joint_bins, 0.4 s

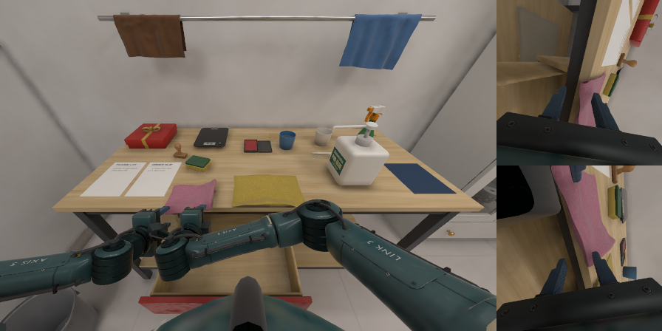R joints 62 -11 -101 89 6 -98 11, 436 146 763, 84 1 -54, 54 0 84, 45. L joints 55 72 -97 133 -11 -62 7, 433 266 758, 85 0 -53, 53 -1 85, 45. Torso joints 277. Base. Head 0 38. Camera 116 0 1217, 79 0 -62, 0 -100 0

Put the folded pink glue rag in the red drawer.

129 129 129 124 128 133 126 105 129 123 130 121 131 131 127 105 128 128 128 128 128 128
